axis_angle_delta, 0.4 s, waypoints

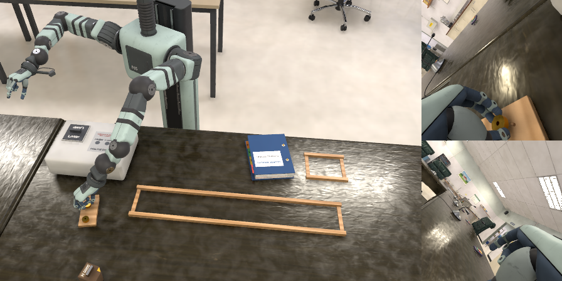R 535 -322 185, 63 11 -77, 76 13 64, 38, tips 12 5 105, 12 74 106, 5 37 62, -8 34 55. L 687 202 27, 1 0 -100, -89 46 -1, 17, tips 13 -24 104, 20 -54 105, 5 -55 105, -8 -34 50. Base. Camera 1125 1029 1170, -59 -39 -71, -56 83 0

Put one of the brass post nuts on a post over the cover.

right position: 0.0 0.0 0.0; gripper: 3.8; thumb: 0.0 0.1 0.0; index: 0.0 0.0 0.0; middle: 0.0 0.0 0.0; ring: 0.0 0.0 0.0
left position: 0.0 0.0 2.9; rotation: 0.54 0.30 -0.78 0.6; gripper: 0.2; thumb: 0.0 -0.9 -0.3; index: -0.1 0.4 -0.1; middle: 0.0 0.5 -0.1; ring: 0.0 -0.1 -0.2
base: 0.0 0.0 0.0
